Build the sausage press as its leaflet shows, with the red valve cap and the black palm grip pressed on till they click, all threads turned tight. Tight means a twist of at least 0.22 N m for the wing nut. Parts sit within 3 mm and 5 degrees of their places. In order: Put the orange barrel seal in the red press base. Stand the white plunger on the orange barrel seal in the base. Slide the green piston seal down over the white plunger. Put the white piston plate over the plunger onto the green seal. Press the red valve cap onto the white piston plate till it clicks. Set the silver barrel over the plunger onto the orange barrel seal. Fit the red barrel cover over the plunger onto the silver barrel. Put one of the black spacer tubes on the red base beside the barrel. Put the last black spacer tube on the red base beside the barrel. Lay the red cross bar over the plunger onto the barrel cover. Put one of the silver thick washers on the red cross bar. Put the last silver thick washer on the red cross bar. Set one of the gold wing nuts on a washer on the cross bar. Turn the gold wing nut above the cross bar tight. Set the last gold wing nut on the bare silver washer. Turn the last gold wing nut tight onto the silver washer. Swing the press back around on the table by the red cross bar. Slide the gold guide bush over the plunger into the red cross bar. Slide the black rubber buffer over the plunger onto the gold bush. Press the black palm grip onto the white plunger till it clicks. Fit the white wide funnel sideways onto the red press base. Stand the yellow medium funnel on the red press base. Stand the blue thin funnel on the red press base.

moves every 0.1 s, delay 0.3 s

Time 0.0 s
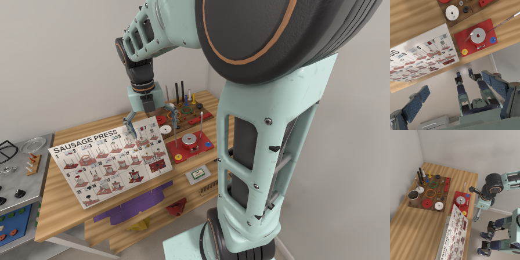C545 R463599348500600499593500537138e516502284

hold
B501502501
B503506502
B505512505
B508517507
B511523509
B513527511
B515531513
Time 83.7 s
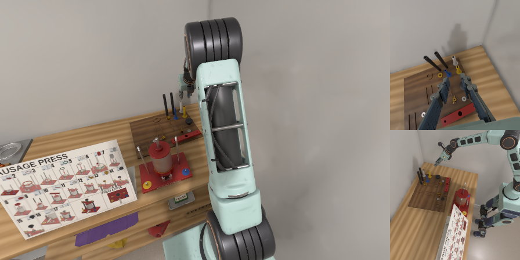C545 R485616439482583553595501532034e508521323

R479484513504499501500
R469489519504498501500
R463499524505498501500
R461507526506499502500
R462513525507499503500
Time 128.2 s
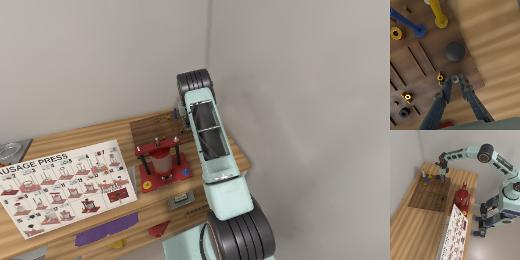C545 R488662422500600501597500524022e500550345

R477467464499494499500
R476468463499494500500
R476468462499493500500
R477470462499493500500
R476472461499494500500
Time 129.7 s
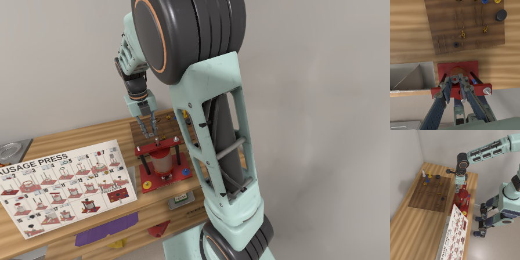C545 R451613360500600500584499554022e500508295

R493501489499499501500
hold
hold
hold
R501504500500500499500
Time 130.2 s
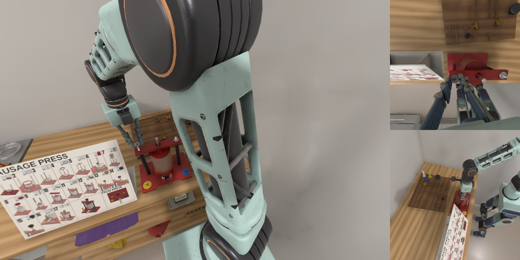C545 R442610345501600499581500559022e501506289

R501509500499500499500
R501510500499500499500
R500509500
R500508500
R500509500
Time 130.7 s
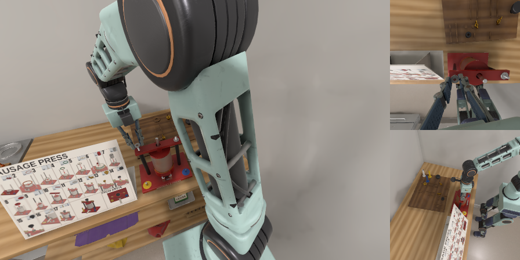C545 R442612345501600498581500559022e500506290

R500508500
R500507500
R500504500
hold
hold
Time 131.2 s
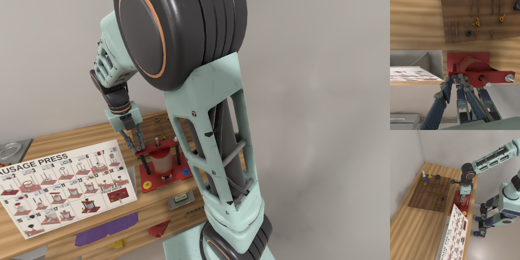C545 R443616345502600498581500559022e498507291

R500500500500500500511
hold
hold
hold
R501495502500502500500
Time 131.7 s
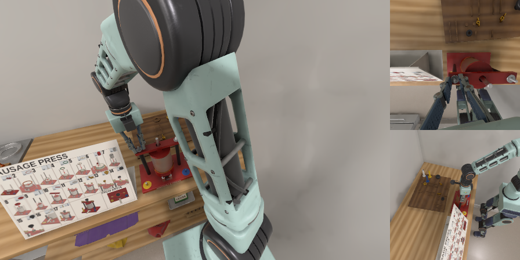C545 R443617345502600498581500559026e498507292

R501485506500505500500
R502478511500509500500
R502477517500513500500
R503481523500517500500
R505487528499518500500
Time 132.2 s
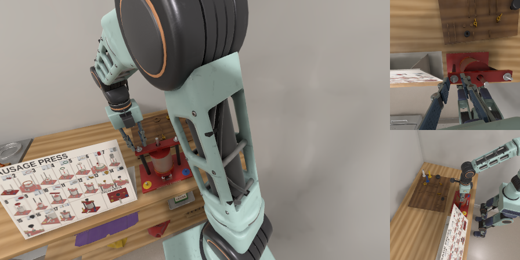C545 R443613347501600498584500554033e499507291

R506496531499518500500e489508514
R507503535499518500500
R507511533500517499523
R508517533500518499500
R507522529501518500500
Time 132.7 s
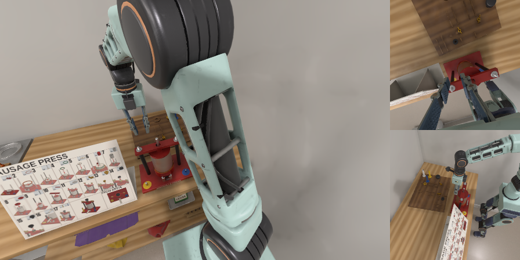C545 R445606361501600496597500526033e496509296

R506525525502517501500
R506527523502517500500
R505527521502518500500
R505529521503518500500
R505529520503517500500
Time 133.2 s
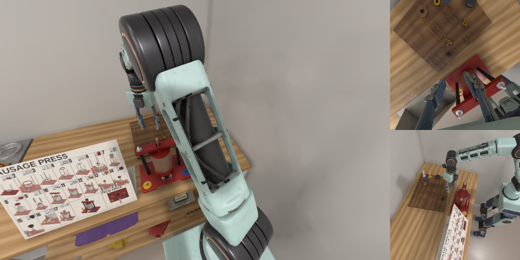C545 R449617377500600496600500492056e490516307

R504529520502517500500
R504530520502518499500
R504530521502518499500
R502529520502517500500
R502530521501517500500
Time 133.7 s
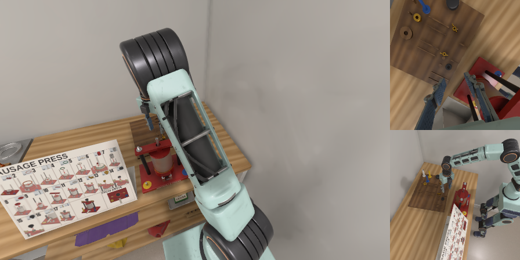C545 R451633388501600500592499460056e485524315

R501530521500517500500
R499530523500517501500
R498532524500517501500
R497528521500515501500
R496522516501510501500
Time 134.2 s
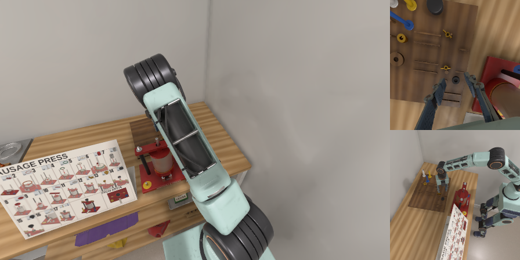C545 R452650399502600500573499432056e478537325

R497513511501506501500
R499505505
hold
hold
hold
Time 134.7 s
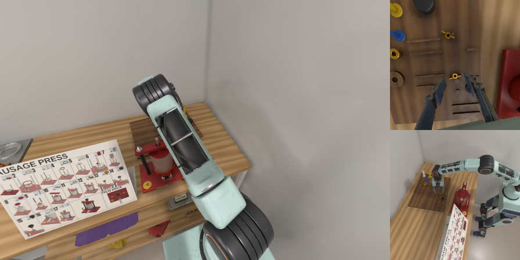C545 R451661408501600499558499419056e476552334

hold
R500507499
R501514498500499500500
R501514498
R500510499
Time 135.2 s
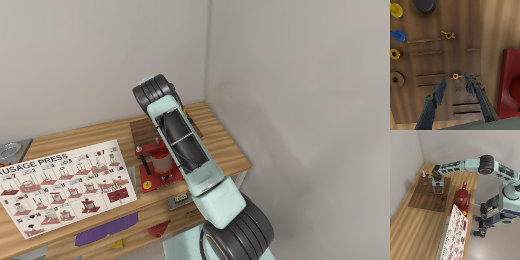C545 R451662408500600500558500419056e476552334

R500506500
hold
hold
R500500500500500501474
hold
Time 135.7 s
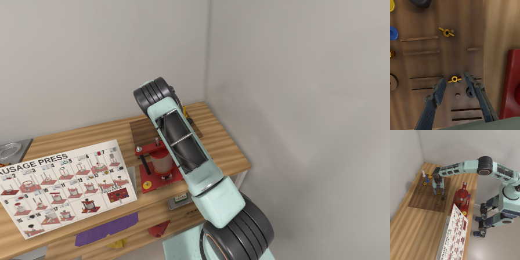C545 R451667408500600500559499419056e475554335

R500500500
hold
hold
hold
hold
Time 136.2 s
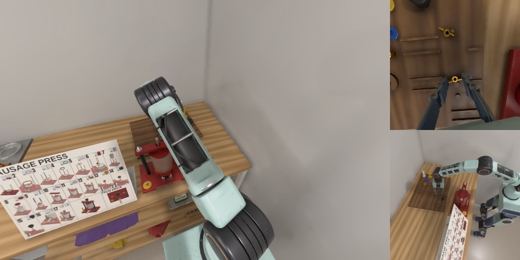C545 R451667408500600500559500419039e476554335

hold
R500489499500498500500
R500477498499495500500
R502466494499490500500
R504461491500485500500
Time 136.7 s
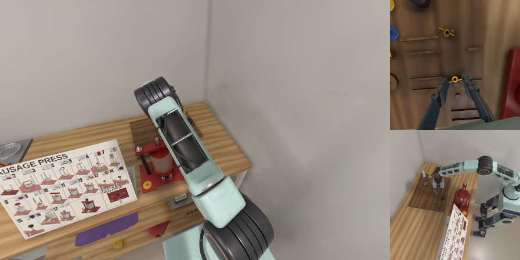C545 R451667408500600500559500419039e476554335

R507460487500483499500
R509463485500483499500
R511465484500482499500
R512465483501482499500
R512466481500483499500
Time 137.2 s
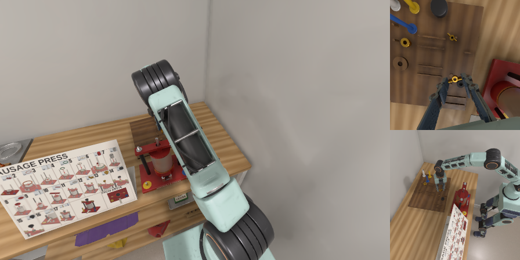C545 R452650404500600500574500433039e479542330

R512467479500483499500
R513468478499483499500
R513468475499482500500
R514471474498483500500
R516473473498483500500
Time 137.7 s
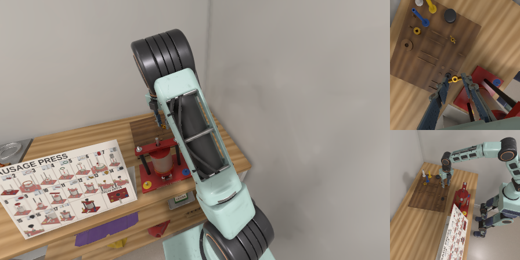C545 R460629393500600502593500464039e488525318

R516476472498483500500
R518477471498482499500
R519480471498482499500
R519484471498483499500
R520489470498483500500
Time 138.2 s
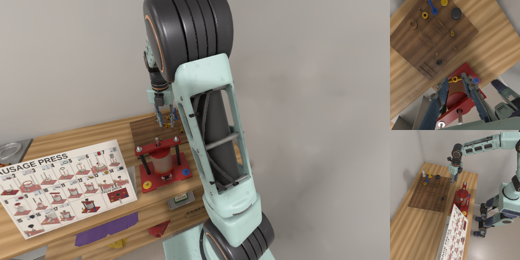C545 R467616380499600500600501493039e499512305

R518492471499483500500
R513496476500486500500
R509499481500489500500
R505501490500494500500
hold
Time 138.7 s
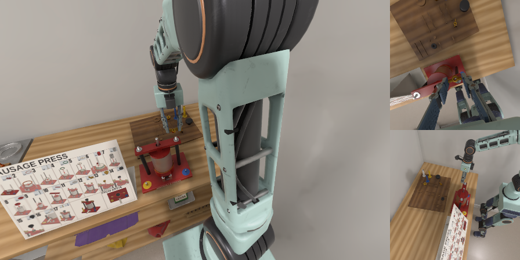C545 R478607363500600499596500529039e510504291

hold
hold
R499505500499500499500
R499509500498500499500
R499511501
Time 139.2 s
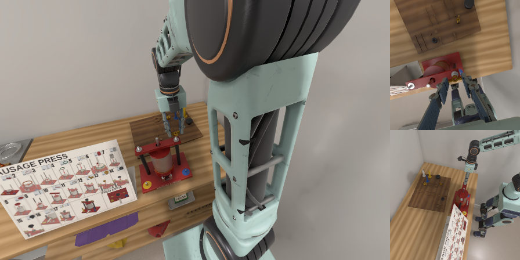C545 R480608359500600499593500536039e513503286

R499509501
R500508500
R500508500
R500505500
hold
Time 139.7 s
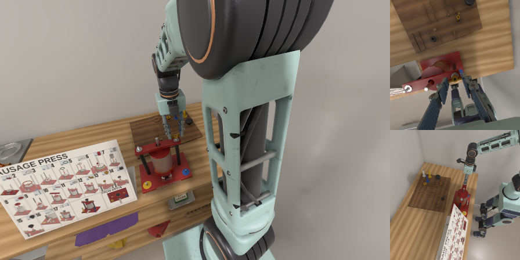C545 R480612359501600497593500536039e511504289

hold
R500502500500500500513
hold
hold
hold
R501499495
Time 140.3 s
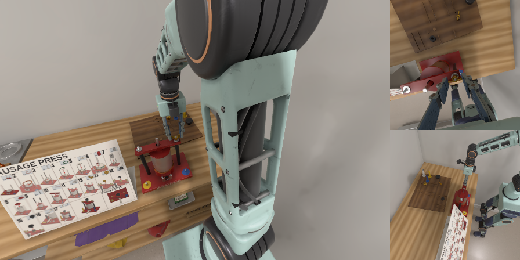C545 R480614359501600497593500536039e510504290

R504500488501500501500
R506501482502500501500
R507502482502500501500
R505502487
R502501494
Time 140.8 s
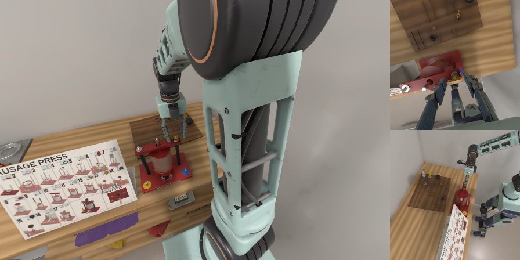C545 R480614358501600497593500536052e512503287

hold
hold
R500500500500500500460
R500500500500500500460
R500500500500500500460
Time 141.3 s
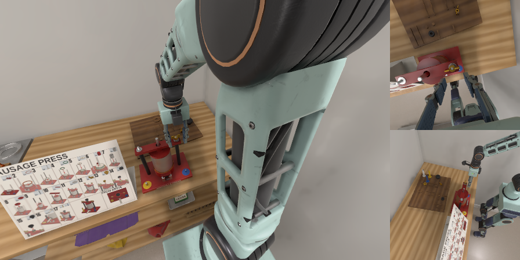C545 R482615351500600499593501536052e515502282

R500500500500500500460
R500500500500500500466
hold
hold
hold
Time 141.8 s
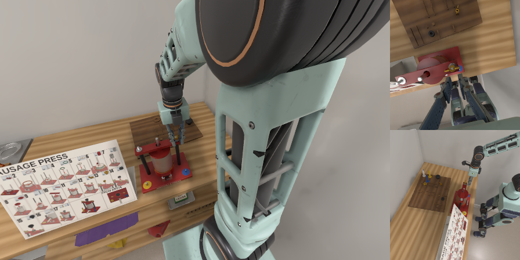C545 R482615351500600499593501536014e515502282

R499500500
R493500499
R487500499
R481501503
R479500510
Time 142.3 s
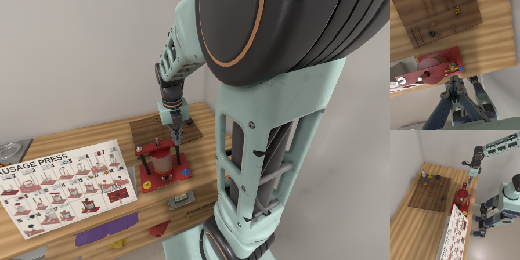C545 R482615351500600499593501536000e515502282

R482500517
R488500521
R496500523
R504500522
R512500521
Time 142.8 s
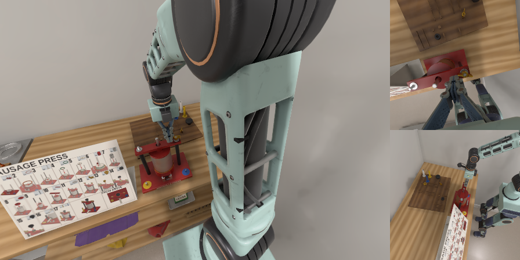C545 R473615355500600499593500536000e511503287

R518500517
R522500510501500500500
R524500502
R522500493
R519501486
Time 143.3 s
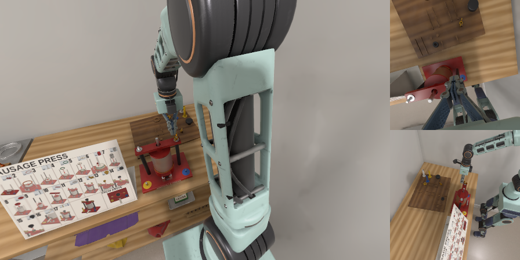C545 R476615366500600499593501536000e508506294

R513501481
R507501478
R498500477
R490500478
R483501482
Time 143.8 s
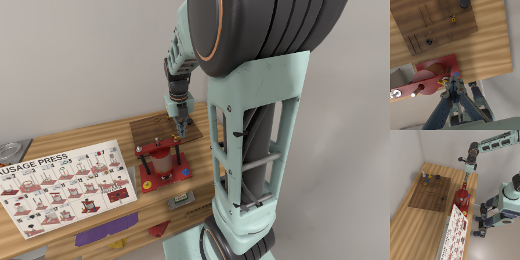C545 R486615362499600500593501536000e513504288

R479501489
R476500497
R477500505
R481500513
R485500519
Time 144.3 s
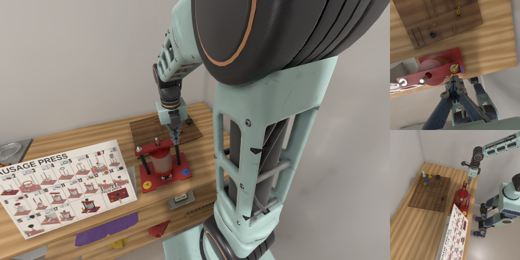C545 R481615352500600500593500536000e514502283

R493500522
R500500523
R508500519
R511500514
R511500509
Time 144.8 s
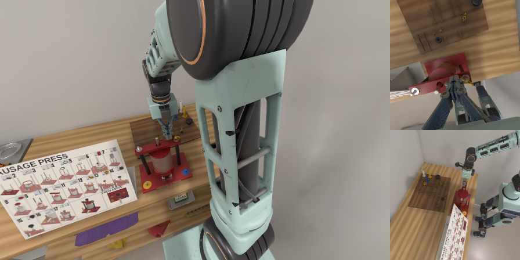C545 R472615360500600499593500536000e509504290

R510500506
R506500503
hold
hold
hold
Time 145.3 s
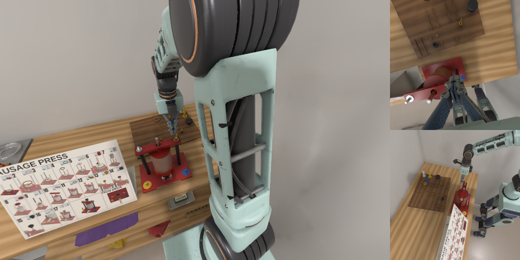C545 R477615366500600499593501536000e508506294

R506500502
R512500502
R518500498
R521501492
R518501485
R512500479
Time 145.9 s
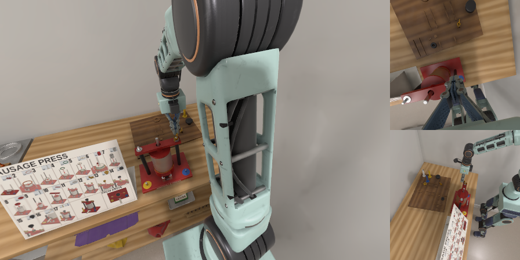C545 R479615367500600500593500536000e509505294

R504500476
R495500477
R487501480
R481501485
R477501493
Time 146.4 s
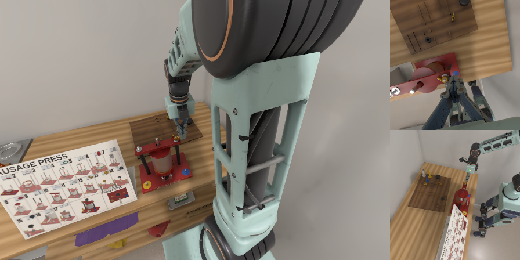C545 R487615359499600500593501536000e514503286

R475500500
R478500509
R483500516
R489500521
R496500524
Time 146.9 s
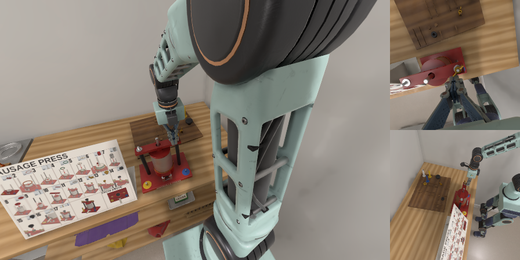C545 R477615352500600500593500536000e513503285

R506500523
R514500520
R520500514
R523500508
R524500499
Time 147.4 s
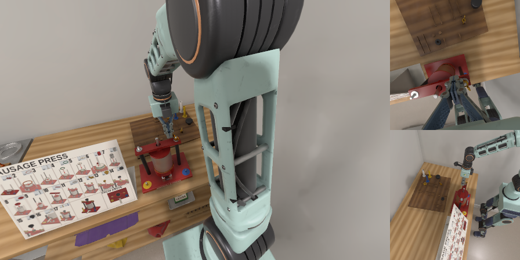C545 R472615361500600499593500536000e508505293

R521500490
R517501482
R511501478
R503500477
R494500478
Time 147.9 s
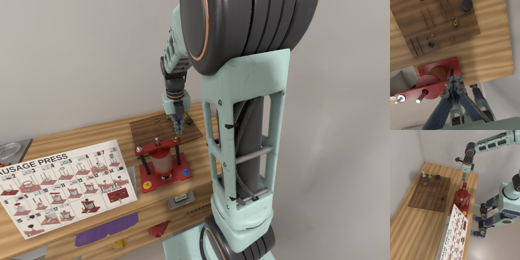C545 R484615365499600500593501536000e512505292

R485501480
R480501486
R476500494
R475500502
R479500511
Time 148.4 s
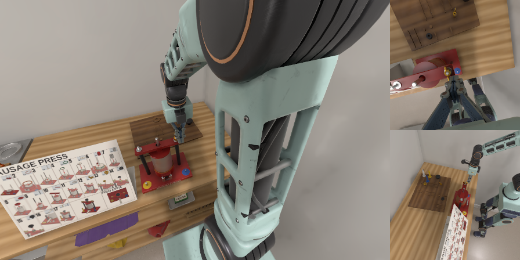C545 R484616354500600500593500536000e515502284

R483500517
R490500522
R498500524
R508500523
R516500519e496503508
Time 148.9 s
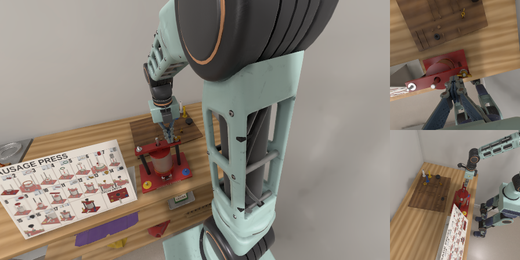C545 R473616356500600499593500536000e510504288

R521500513
R523500506
R524500497
R521500488
R515500482
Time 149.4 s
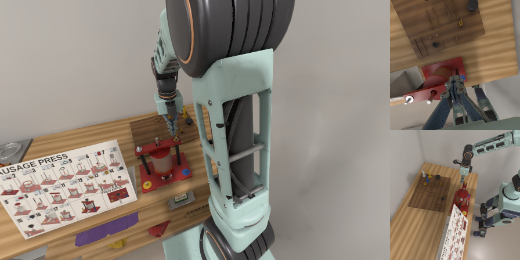C545 R476616366500600499593500536000e508506294

R509501478
R501501476
R492500478
R484500482
R479500488
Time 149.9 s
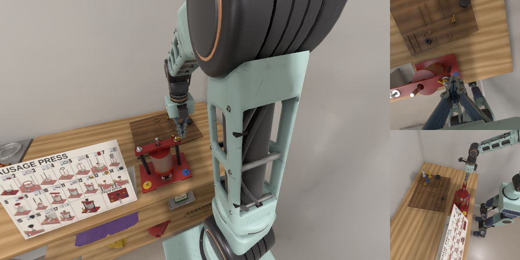C545 R487616360499600500593501536000e513503288

R479501495
R481501501
R486500505
R490498506
R495490503500499500500
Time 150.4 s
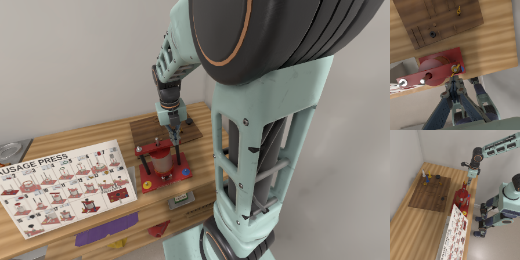C545 R479616352500600500593500536000e514502284

R498483500500496501500
R501486500501490501500
R503493502501484500532
R503498504500481500500
R502500504500481500500
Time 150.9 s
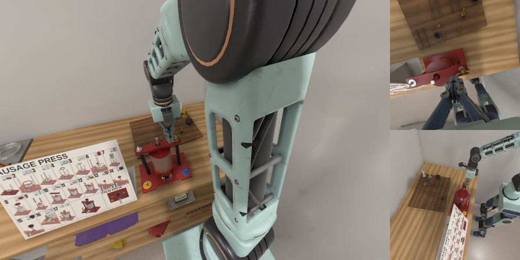C545 R475613353500600499593500538000e513503285

R503500503500481500500
R503500503500481500500
R503500504500482500500
R502500504500482500500
R502500503500481500500
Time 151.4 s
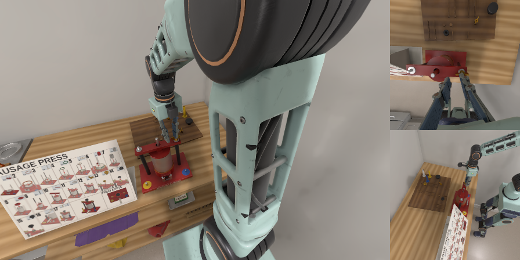C545 R476611354500600500575500566032e513503284

R502500503500481500500
R503500503500481499500
R503500503500482499500
R502500503500482500500
R502500503500481500500
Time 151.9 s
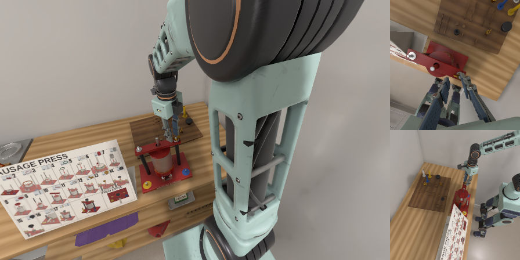C545 R477611356499600499548501588032e513503286

R503500504500481500500
R503500504500482500500
R502500503500484500500
R501500502500487500500
hold
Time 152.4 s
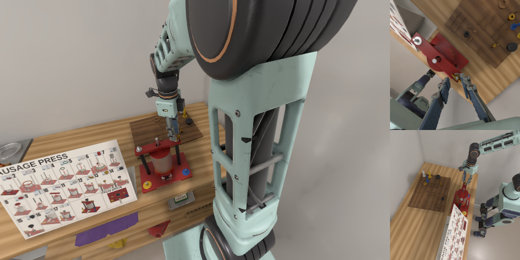C545 R479611358500600499518501598032e513503287

R500500500501498500500
hold
R500500500500500500500
hold
R501502500
